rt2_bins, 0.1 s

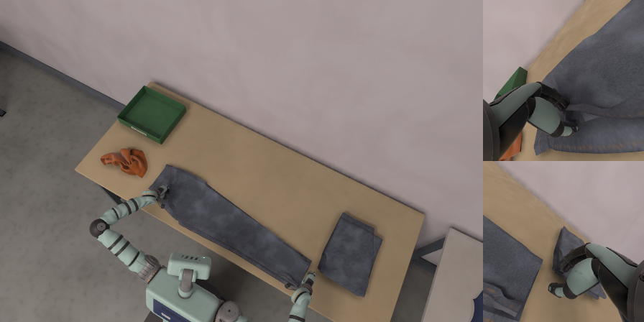R 473 -485 932, 16 5 -99, 95 -26 14, 32, tips 13 17 104, 18 62 105, 3 62 105. L 523 430 837, 0 0 -100, -100 -9 0, 35, tips 13 -16 105, 17 -64 106, 4 -63 106. Base. Camera 102 -274 2741, 39 20 -90, 48 -88 2

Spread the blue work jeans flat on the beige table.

0 128 128 128 128 128 128 152 128 128 128 128 128 128 128 128 128 128 128 128 128 128 128 176 128 127 128 128 130 128 128 130 128 128 128 128
